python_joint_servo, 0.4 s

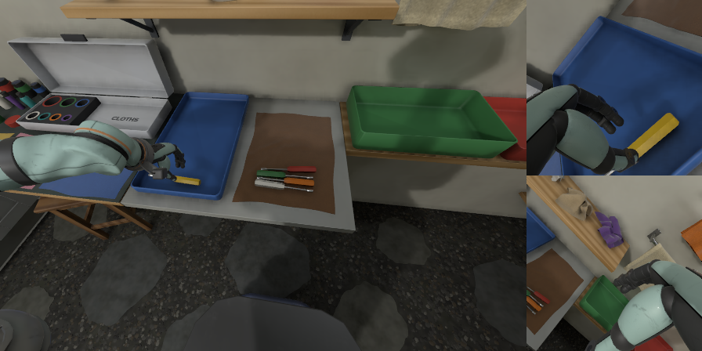R joints 170 62 -77 89 -121 147 -170, 330 -94 545, 0 0 -100, 100 0 0, 81, tips 13 -10 103, 18 89 104, 3 90 105. L joints 53 96 -45 135 76 -72 88, 461 296 51, -6 0 -100, -100 1 6, 30, tips 13 -18 105, 18 -60 106, 4 -61 105. Torso joints 140. Base. Head 9 41. Camera 212 14 454, 54 11 -83, 14 -99 -4
right.servo_j([2.970, 1.074, -1.349, 1.547, -2.118, 2.562, -2.969])
right.gripper.move(0.081)
right.move_thumb(0.013, -0.010, 0.103)
right.move_index(0.018, 0.089, 0.104)
right.move_middle(0.003, 0.090, 0.105)
left.servo_j([0.919, 1.670, -0.793, 2.365, 1.325, -1.263, 1.534])
left.gripper.move(0.030)
left.move_thumb(0.013, -0.018, 0.105)
left.move_index(0.018, -0.060, 0.106)
left.move_middle(0.004, -0.061, 0.105)
torso.move(0.140)
base.move(0.000, 0.000, 0.000)
head.move(0.149, 0.719)

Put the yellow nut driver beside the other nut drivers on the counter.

left.servo_j([0.850, 1.660, -0.806, 2.368, 1.189, -1.193, 1.533])
left.move_thumb(0.013, -0.018, 0.104)
head.move(0.147, 0.720)
